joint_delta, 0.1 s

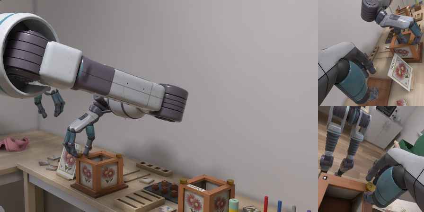R joints 75 35 -85 104 109 -81 -85, 461 -9 152, -4 2 -100, -86 51 5, 27, tips 21 34 153, 34 81 154, 9 82 155. L joints 118 71 -127 114 122 -30 -47, 569 255 265, 7 -16 -99, -41 89 -17, 36, tips 22 -30 153, 34 -87 155, 9 -86 154. Torso joints 562. Base. Camera -804 -1088 652, 86 48 -18, 49 -87 2

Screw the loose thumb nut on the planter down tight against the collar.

Rt500501500m500500500 L500500500500500500500501t500500500i500501500m500500500 B500500500
